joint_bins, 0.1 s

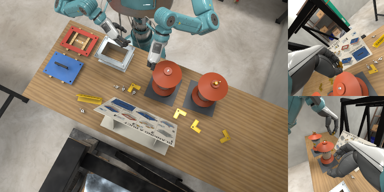R joints 43 30 -34 128 61 -79 57, 389 -23 341, -25 59 -77, 92 38 -1, 48, tips 15 15 125, 21 79 126, 5 78 125. L joints 69 25 -45 106 42 -103 45, 528 124 370, 0 0 -100, -99 12 0, 9, tips 16 -33 124, 24 -57 125, 7 -57 126. Torso joints 403. Base. Camera 941 131 1251, -28 -3 -96, -13 99 1

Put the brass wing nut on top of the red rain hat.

128 129 129 128 129 128 127 128 128 128 128 128 128 128 128 128 128 128 127 128 127 128 128 128 0 128 128 128 128 128 128 128 128 128 128 130 134 135
